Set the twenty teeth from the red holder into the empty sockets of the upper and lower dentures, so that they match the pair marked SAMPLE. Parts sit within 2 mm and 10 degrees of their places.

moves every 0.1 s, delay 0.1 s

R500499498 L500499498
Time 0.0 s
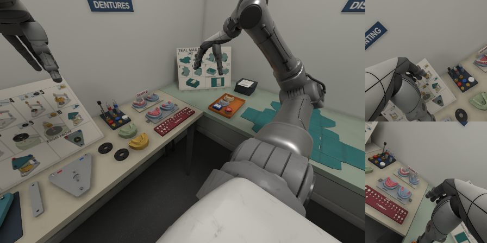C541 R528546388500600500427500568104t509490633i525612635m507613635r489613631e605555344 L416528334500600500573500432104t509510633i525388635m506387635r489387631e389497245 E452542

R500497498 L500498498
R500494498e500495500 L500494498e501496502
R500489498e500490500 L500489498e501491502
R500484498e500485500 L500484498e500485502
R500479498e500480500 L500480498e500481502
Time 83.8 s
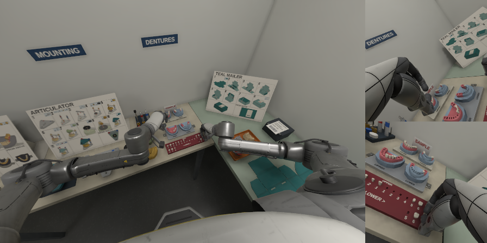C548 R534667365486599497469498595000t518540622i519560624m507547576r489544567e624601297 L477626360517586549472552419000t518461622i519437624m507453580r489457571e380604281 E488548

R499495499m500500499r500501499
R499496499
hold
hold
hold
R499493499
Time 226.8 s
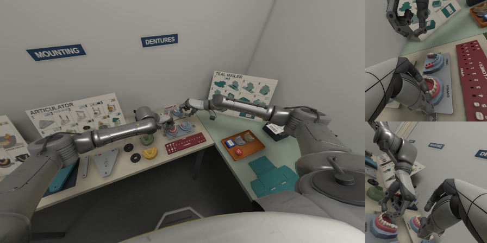C548 R502636389446583515420444522006t517535623i519566624m507547580r490544571e612584321 L479661375512599492435502424000t518460622i519439623m507453576r489456567e394593300 E488548

L499500499
hold
hold
Lt500498500
Lt500499500i500501500
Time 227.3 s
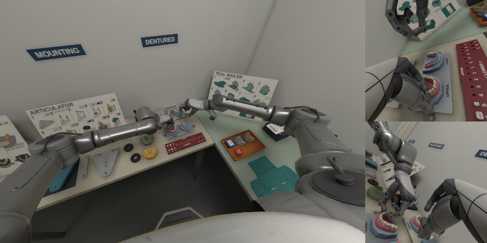C548 R502636389446583515420444522006t517535623i519566624m507547580r490544571e612584321 L479661375512599492436502424000t518459622i519439623m507453576r489456567e394594300 E488548

Lt500501500i500499500
hold
Lt500501500i500499500
Lt500502500i500499500
Lt500503500i500497500
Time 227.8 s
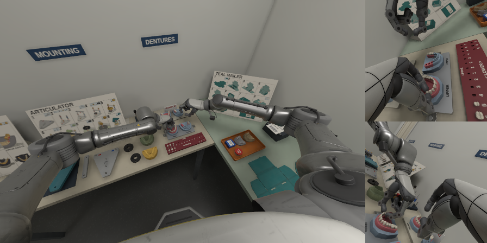C548 R502636389446583515420444522006t517535623i519566624m507547580r490544571e612584321 L479661375512599492436502424000t518461622i519438624m507453576r489456567e394594300 E488548

Lm500500502r500500502
Lr500500503
Li499499500m499500503r500500503
R501498498500501500500 Lr500500502
R512491494500503500500 L500494498m500500502
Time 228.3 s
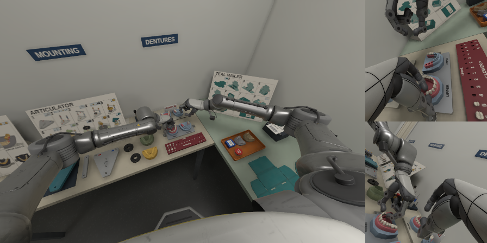C548 R503636389446583515420444523006t517535623i519566624m507547580r490544571e612584321 L479661375512599492436502424003t517463622i519435624m507453579r489456570e394594299 E488548

R526484490500506499500 L500489496500498500500r500500501
R539480487500509498500 L503487487500487501500
R545479485500511497500 L506489476500475501500
R541483485499510497500 L510493465500465500500
R532488488499508498500 L512498458501459500500e520551470
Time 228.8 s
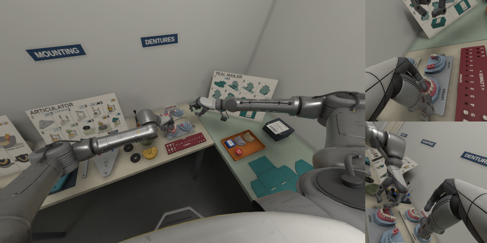C548 R522627383452585523423447536006t517535623i519566624m507547580r490544571e626556316 L481656367513599496463501407004t517463622i518434624m507453580r489456571e393604292 E488548

R517496492499505499500 L513503455501457500500e532552471
L514506455501457500500e542549474
L513513461500460500500e547543476
L510518469500465501500e545534479
L506518481500478501500e531520487
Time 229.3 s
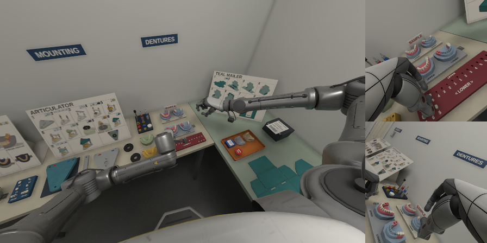C548 R527627382454585524425448540006t517535623i519566624m507547580r490544571e627550315 L487661347514599507534502406004t517463622i518434624m507453580r489456571e412628277 E488548

L502514491500491502500
L500508497
hold
L500500499500500500500
hold
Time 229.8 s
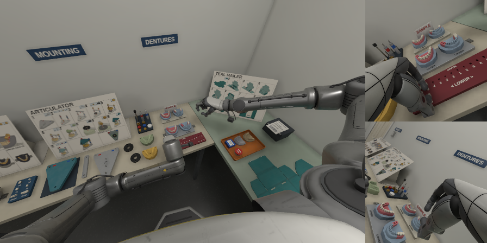C548 R527627382454585524424448539006t517535623i519566624m507547580r490544571e627550315 L488665345512599508541502409004t517463622i518434624m507453580r489456571e416630275 E488548

hold
hold
L499503499
L498506499
L499506499
L499505499
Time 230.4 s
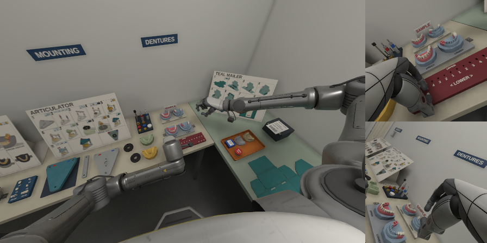C548 R527627382454585524424448539006t517535623i519566624m507547580r490544571e627550315 L487667345512599507542502409004t517463622i518434624m507453580r489456571e416631275 E488548

L500503499
L499502499
hold
hold
R499499499 Lt500499500i500501500
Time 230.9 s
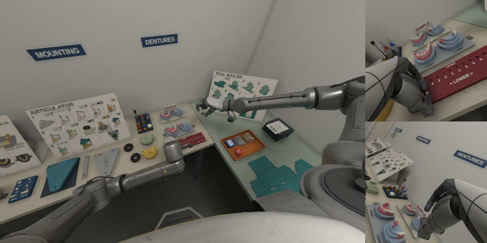C548 R527627382454585524424448539006t517535623i519566624m507547580r490544571e627550315 L487668345512599508542502409003t517463622i518435623m507453580r489456571e416631275 E488548

Lt501495500i501505500
hold
Lt501495500i501504500
Lt499500500i499500500
Lt500498499i500501499m500500499r500500499
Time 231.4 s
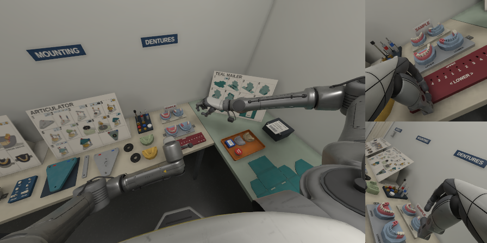C548 R527627382454585524424448539006t517535623i519566624m507547580r490544571e627550315 L487668345512599508542502409000t518459622i519438624m507453580r489456571e416631275 E488548

Lm500500498r500500498
Li500502500m500500497r500500497
Lm500500497
hold
hold
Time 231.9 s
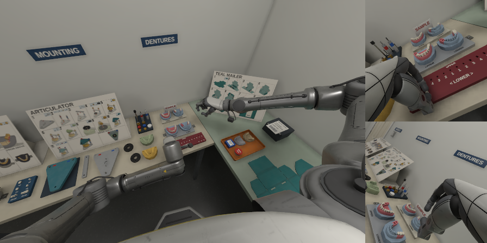C548 R527627382454585524424448539006t517535623i519566624m507547580r490544571e627550315 L487668345512599508542502409000t518459622i519439623m507453576r489456568e416631274 E488548

L500499498
L500498498
L500497499
L499496499
L499496499
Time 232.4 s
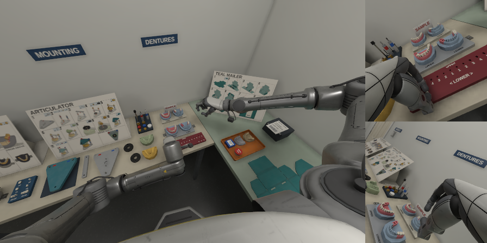C548 R527627382454585524424448539006t517535623i519566624m507547580r490544571e627550315 L488668345511599508542502409000t518459622i519439624m507453576r489456568e416631274 E488548

L499496499
hold
hold
hold
L500494499
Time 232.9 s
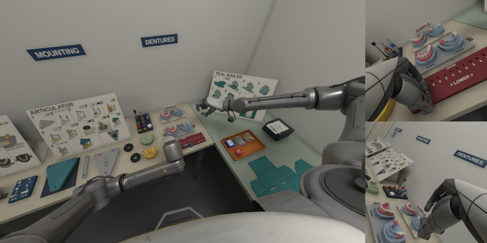C548 R527627382454585524424448539006t517535623i519566624m507547580r490544571e627550315 L488667345512599508541502409000t518459622i519439624m507453576r489456568e416631275 E488548

L500487500500501499500
L501481504500505500500
L502478510500511500500e491485518
L505481518500518500500e485479523
L507486525500524500500e483475525
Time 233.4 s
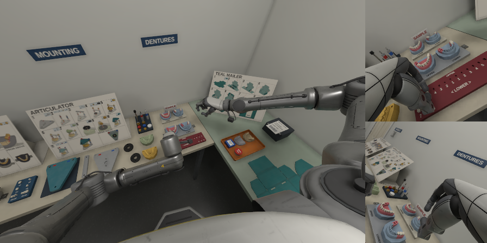C548 R527627382454585524424448539006t517535623i519566624m507547580r490544571e627550315 L489658350513599506527502404000t518459622i519439624m507453576r489456568e412625281 E488548

L509492530500527500500e485473525
L510496533500528499500t500498500i501502499r500500499e488472526
L511499535500528499500e492470527
L511499536500528499500
L511498536500528499500
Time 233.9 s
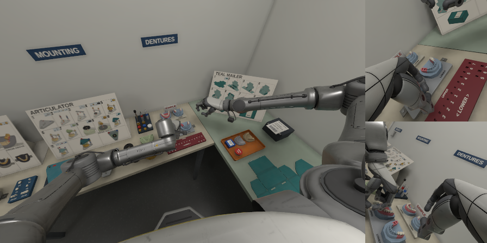C548 R527627382454585524424448540006t517535623i519566624m507547580r490544571e627550315 L496657367512599498477501403000t518459622i520439624m507453576r489456567e408610295 E488548

L510498535500528498500
L510498533500528498500
L508498529501526499500
L506497522501522499500
L504498516501516499500
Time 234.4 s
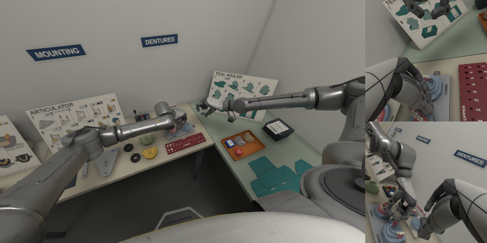C548 R527627382454585524424448540006t517535623i519566624m507547580r490544571e627550315 L501657383511599492435501424000t518459622i520439624m507453576r489456567e413592309 E488548

L502500508501509499500
L500503502
L499502499500501499500
hold
hold
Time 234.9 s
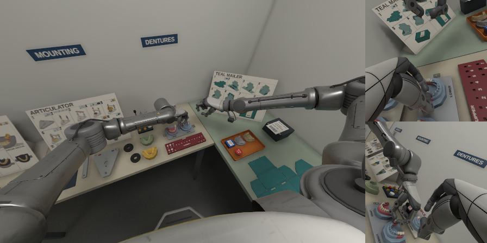C548 R527627382454585524424448539006t517535623i519566624m507547580r490544571e627550315 L501658385511599491429502430000t518459622i520439624m507453576r489456567e416590312 E488548

L500499498
L500500498
L499502498
L499505498
L499505498
L499503498
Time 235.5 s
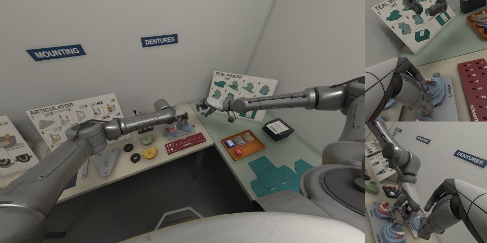C548 R527627382454585524424448539006t517535623i519566624m507547580r490544571e627550315 L502660385511599491429502430000t518459622i520439624m507453576r489456567e416591311 E488548

L499502498
L499502498
L499501498
L499501499
hold
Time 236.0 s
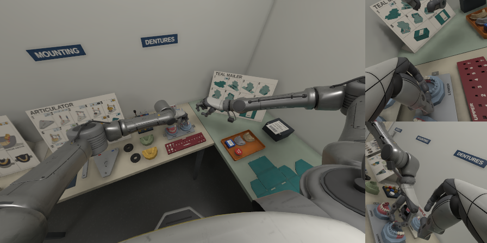C548 R527627382454585524424448539006t517535623i519566624m507547580r490544571e627550315 L501661385511599491429502430000t518459622i520439624m507453576r489456567e417591311 E488548

hold
hold
Lt500499500
Lt500500499i500501500
Lt500501500i500499500
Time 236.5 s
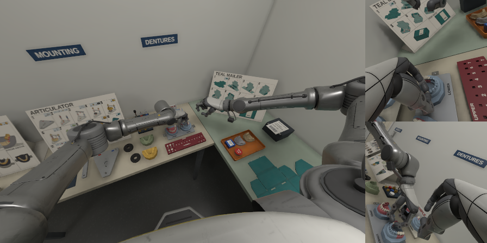C548 R527627382454585524424448539006t517535623i519566624m507547580r490544571e627550315 L501661385511599491429502430000t518459622i520439624m507453576r489456567e417591311 E488548

L500499498
Lt500501500i500498500
Lt500502500i500498500
Lt499504500i499497500
Lm500500502r500500501
